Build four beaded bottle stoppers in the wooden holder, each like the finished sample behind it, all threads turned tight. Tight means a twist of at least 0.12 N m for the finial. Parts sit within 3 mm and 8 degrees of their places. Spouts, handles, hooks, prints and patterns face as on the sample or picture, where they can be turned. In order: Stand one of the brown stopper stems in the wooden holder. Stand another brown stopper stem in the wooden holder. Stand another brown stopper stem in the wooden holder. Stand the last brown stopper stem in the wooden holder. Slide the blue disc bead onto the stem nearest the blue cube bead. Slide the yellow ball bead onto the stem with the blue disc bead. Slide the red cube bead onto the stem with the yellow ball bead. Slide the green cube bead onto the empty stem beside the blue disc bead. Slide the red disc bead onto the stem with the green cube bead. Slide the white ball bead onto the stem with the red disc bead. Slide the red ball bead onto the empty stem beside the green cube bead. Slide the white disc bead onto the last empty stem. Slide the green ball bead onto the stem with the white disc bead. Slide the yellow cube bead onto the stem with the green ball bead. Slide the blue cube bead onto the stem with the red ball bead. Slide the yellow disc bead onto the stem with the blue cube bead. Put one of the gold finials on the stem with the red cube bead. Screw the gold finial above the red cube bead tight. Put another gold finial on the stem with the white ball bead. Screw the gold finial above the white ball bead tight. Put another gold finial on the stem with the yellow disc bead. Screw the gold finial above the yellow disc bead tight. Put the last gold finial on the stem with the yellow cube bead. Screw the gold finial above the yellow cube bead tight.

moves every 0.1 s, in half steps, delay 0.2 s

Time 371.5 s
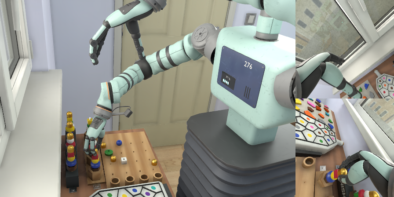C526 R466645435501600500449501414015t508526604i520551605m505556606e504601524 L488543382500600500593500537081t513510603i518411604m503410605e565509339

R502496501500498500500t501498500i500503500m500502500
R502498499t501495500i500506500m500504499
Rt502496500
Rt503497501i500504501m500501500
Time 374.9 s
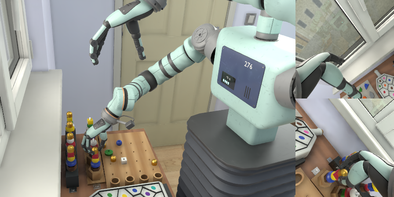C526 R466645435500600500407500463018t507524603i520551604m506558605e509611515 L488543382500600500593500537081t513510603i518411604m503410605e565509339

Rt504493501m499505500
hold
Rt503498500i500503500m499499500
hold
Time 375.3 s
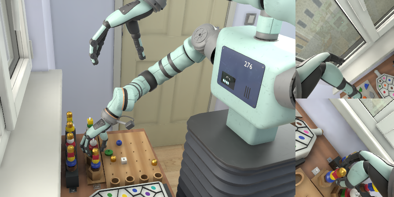C526 R466645435500600500407500463035t511516604i520562605m506565605e509611515 L488543382500600500593500537081t513510603i518411604m503410605e565509339

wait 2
R502494501
R502482501
R502468501
R505466505500494500500
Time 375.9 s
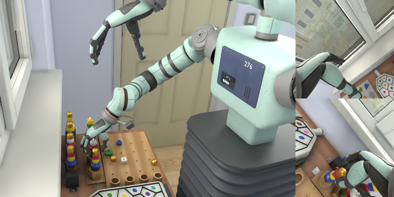C526 R466644435500600500407500463036t513515604i520564605m505564605e509611515 L488543382500600500593500537081t513510603i518411604m503410605e565509339

R510470514500484500500
R516482529500472500500
R524494539500460500500
R528504546500452500500
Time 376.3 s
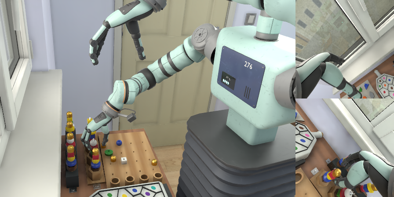C526 R467638436500600500410500457036t513515604i520564605m505564605e508609517 L488543382500600500593500537081t513510603i518411604m503410605e565509339

R530516548500450500500
R530542548500450500500
R528568546499450498500
R527582544499452498500
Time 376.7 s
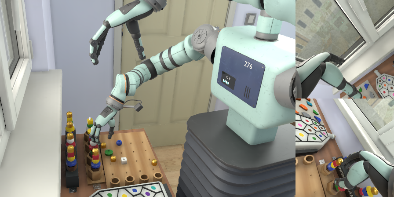C526 R473641447500600500433500426036t513515604i520564605m505564605e513602536 L488543382500600500593500537081t513510603i518411604m503410605e565509339

R524580539500458500500
R516558529500470500500
R511534516500482500500
R506514507
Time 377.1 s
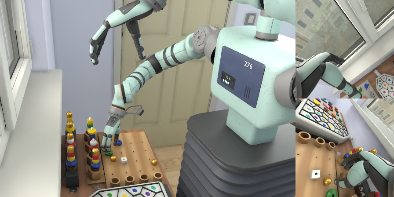C526 R478657456500600500458500409036t513515604i520564605m505563605e517601543 L488543382500600500593500537081t513510603i518411604m503410605e565509339

hold
hold
R503508497
R503520497t500505500i499498500m500498500
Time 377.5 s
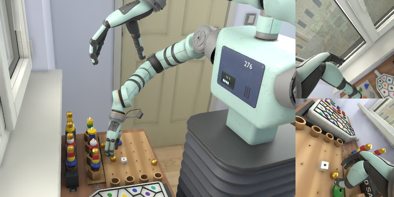C526 R479662458501600500466500406036t513515604i520564605m505563605e518601544 L488543382500600500593500537081t513510603i518411604m503410605e565509339

R502524499t500501500i500498500m500499500
R502526499t500506499i500497499m500497499
R502520499t500499500i500499500m500499500
R502512499
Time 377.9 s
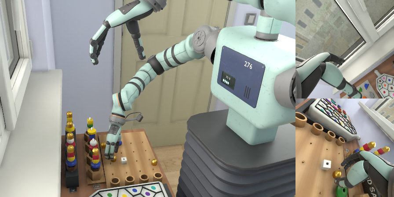C526 R479666458501600500466500406032t513517604i520562605m505562605e519603542 L488543382500600500593500537081t513510603i518411604m503410605e565509339

Ri500501501m500501501
Rm500501500
R502498499
hold
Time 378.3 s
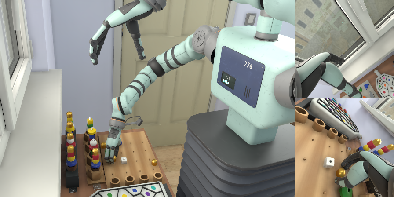C526 R479669458501600500466500406032t513517604i520562605m505562605e519605541 L488543382500600500593500537081t513510603i518411604m503410605e565509339

Rt500502500i500496500m500497500
Rt500505500i500494499m500495500
Ri500494499
Rt500504500i500494500m500495500
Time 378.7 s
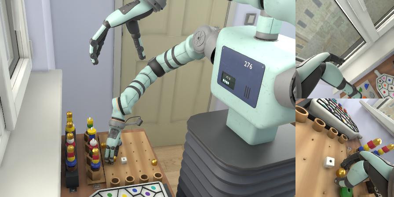C526 R479670458501600500466500406028t513519604i520559606m505560605e519605541 L488543382500600500593500537081t513510603i518411604m503410605e565509339

Rt500503500m500495500
Rt500503500
Rt500504500m500497500
Rt500502499i500498499
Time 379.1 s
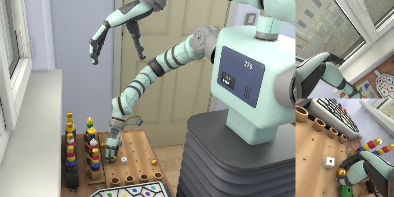C526 R479670458501600500466500406019t513522604i520554606m505555605e519605541 L488543382500600500593500537081t513510603i518411604m503410605e565509339

Rt501509497i499494498m500495498
Rt501516495i499491497m500492496
R502494499
R502482499t501512497i499494499m499494498
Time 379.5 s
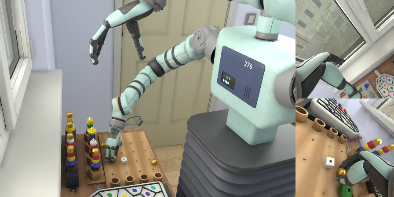C526 R479670458501600500466500406016t513524604i520552605m505553605e519605541 L488543382500600500593500537081t513510603i518411604m503410605e565509339

R502466499e497490505
R502440499e493478512
R500416500t500511497i499494498e482462516
R486406496e469454509
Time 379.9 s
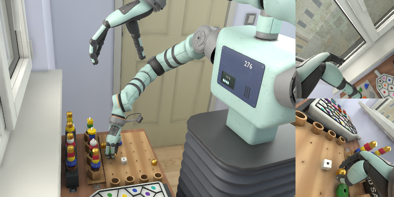C526 R479662458500600500466500406015t513525604i520552606m505553605e518602543 L488543382500600500593500537081t513510603i518411604m503410605e565509339

R466406489500498500500e460454497
R443422483500496500500
R428444481500490500500t501512496
R437468484500468500500
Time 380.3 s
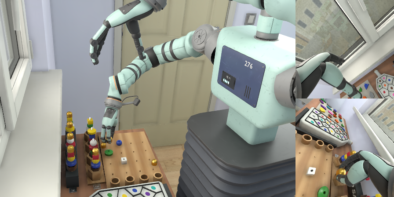C526 R474645456500600500466500406015t513525604i520551605m505553605e513594544 L488543382500600500593500537081t513510603i518411604m503410605e565509339

R457488489500446500500
R479494493500428500500e469506449
R497496497500414500500
R504496499500406500500
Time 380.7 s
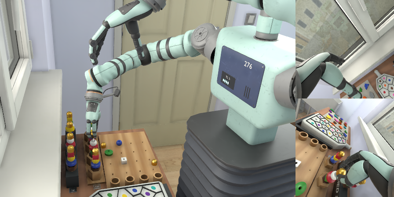C526 R461640453501600501504501400015t513525604i520551605m505553605e502590533 L488543382500600500593500537081t513510603i518411604m503410605e565509339

R503496497500404500500i499493498m500493497
R501496498500410500500
R502496499501418502500
R504496499501438502500
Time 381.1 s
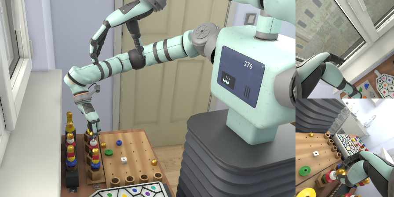C526 R461640453501600500562500422015t513525604i520551605m505553605e496590522 L488543382500600500593500537081t513510603i518411604m503410605e565509339

R504498501502462499500
R504498501502482499500t500510498i498495498m500495498
Rt500507498i499496498m501496498
hold
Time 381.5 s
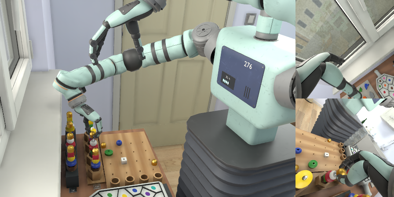C526 R461640453501600500588499453015t513525604i521551605m505553605e492587510 L488543382500600500593500537081t513510603i518411604m503410605e565509339

Ri499497499
Rt501511497i499496499m500495498
Rt501512497i499495499e506518490
Rt501513497i499494498m499494498e512534484
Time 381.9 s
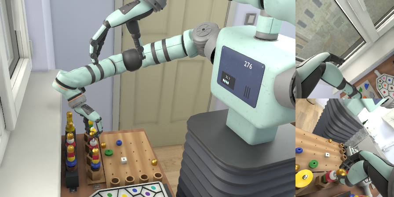C526 R461640453501600500588500453016t512524604i520551605m506553605e491587509 L488543382500600500593500537081t513510603i518411604m503410605e565509339

Rt501512497e515536481
Re515534479
Rt501511497e513530480
Rt501510498i499495499
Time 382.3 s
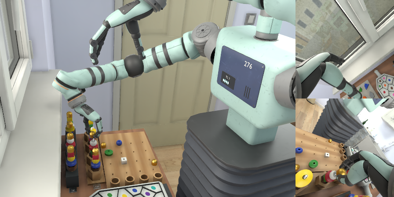C526 R461640453501600500588499453015t513525604i520551605m505553605e495594506 L488543382500600500593500537081t513510603i518411604m503410605e565509339

hold
hold
Rt500509497m500495498
Rt500507498i500496499m500496499
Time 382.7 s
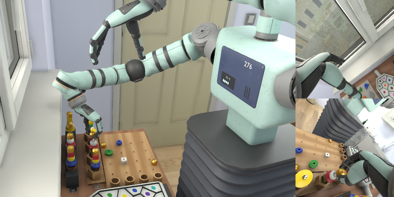C526 R461640453501600500588500453015t513524604i520551605m505553605e496597505 L488543382500600500593500537081t513510603i518411604m503410605e565509339

R504498501t500506498i500497499m500497499
R506504500
R506508500t500506499i499498499
R504512501i499497499
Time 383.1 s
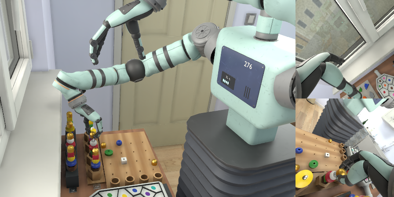C526 R461640453501600500588500453016t513524604i520551605m505553605e496597505 L488543382500600500593500537081t513510603i518411604m503410605e565509339

R502512501t501508498m500496498
R502508501
R502504501
Rt500507498
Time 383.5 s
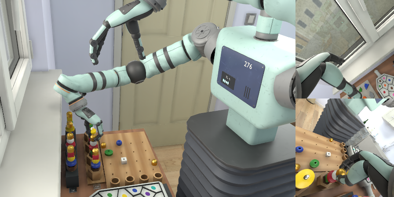C526 R462643453501600500588500453016t513524604i520551605m505553605e496598505 L488543382500600500593500537081t513510603i518411604m503410605e565509339

Rt500508498
Rt500509498i499496499
hold
R502498499500506500500
R502498499500520500500
R504496499501536502500
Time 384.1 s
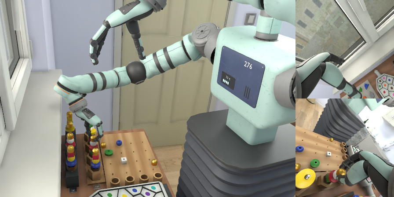C526 R462644453501600500588500453015t513524604i520551605m505553605e497599505 L488543382500600500593500537081t513510603i518411604m503410605e565509339

R502498499501552502500
R502498499500568500500e536534538
R502498499500584500500t501508498
R502498499498594501500t501509498m500495499
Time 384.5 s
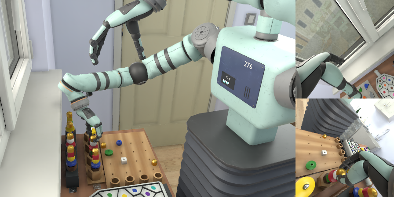C526 R462644453500600501573501432015t512524604i520551605m505553605e500602510 L488543382500600500593500537081t513510603i518411604m503410605e565509339

R502498501498598501500t501510497i500495498m500495498e557542546
R502498499500598500500t501511497m500494498
R502498499500598500500t501510498e554536522
R502498499501598502500t501510497i499496499
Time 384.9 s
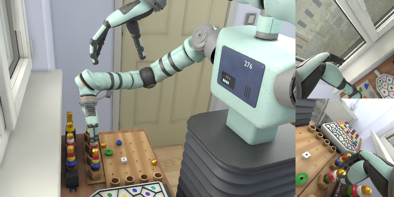C526 R462644453501600501513501401015t512524604i520551605m505553605e511610521 L488543382500600500593500537081t513510603i518411604m503410605e565509339

R502498499501598502500e547538491
R501498498501598502500
R501498498501598502500e539544445
R502498499500598500500
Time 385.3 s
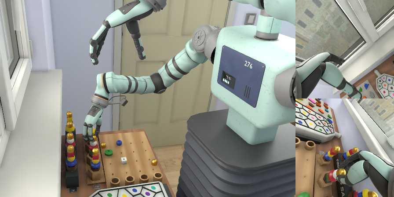C526 R461644453501600500441501419015t512524604i520551605m506553605e522618523 L488543382500600500593500537081t513510603i518411604m503410605e565509339

R502498499502600499500
R502498499504600499500
R504498499504598499500t502511497e507510407
R506498498504588501500e487494433
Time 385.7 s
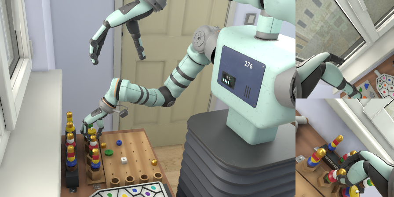C526 R461644453501600499402501482015t512524604i520551605m506553605e530627508 L488543382500600500593500537081t513510603i518411604m503410605e565509339

R502498499504570501500e491494438
R502496499502546499500
R504496499502520499500
Rt501509498m499495498
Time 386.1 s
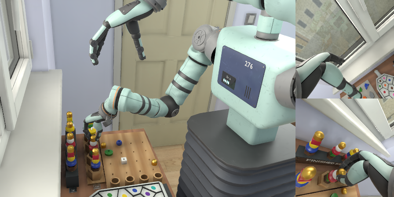C526 R461644453500600499411500546015t513524604i520551605m506553605e531628491 L488543381500600500593500537081t513510603i518411604m503410605e565509339

Rt501507498i499497499m499496498
hold
Rt501504499i500498499m500498499
R502498501500498500500t500501500i500499500m501500500
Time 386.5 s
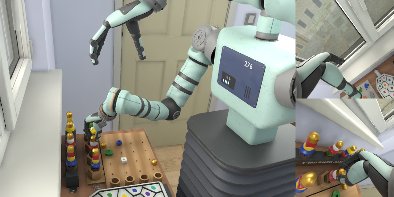C526 R461644453500600500416500554015t513524604i520551605m505553605e532628487 L488543382500600500593500537081t513510603i518411604m503410605e565509339

R504498501500496500500t500499500i500501500m501501500
R504496501500492500500t500499500i500502500m500502500
R502496499500480500500t500498500i500502500m500502500
R502498499500460500500t500498500i500503500m500503500e478494562
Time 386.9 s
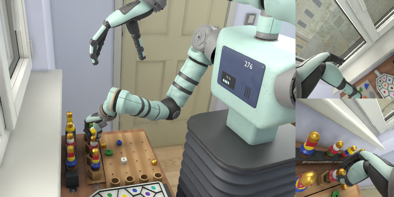C526 R461644453500600500415500552017t513523604i520552605m506554605e532628488 L488543382500600500593500537081t513510603i518411604m503410605e565509339

R501498504500440500500t500497500i500504500m500504500
R501498504498418499500t500499500i500505500e462470621
R503498503498402499500t500499500
R503496503499396498500
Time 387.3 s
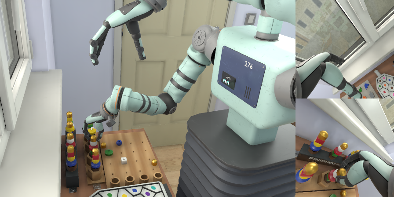C526 R462644453500600501403500525023t513521604i520555605m506557605e528627501 L488543381500600500593500537081t513510603i518411604m503410605e565509339

R502496501499396498500
R500494500498396499500
R500496500498396499500
R501496502498398499500e463452525
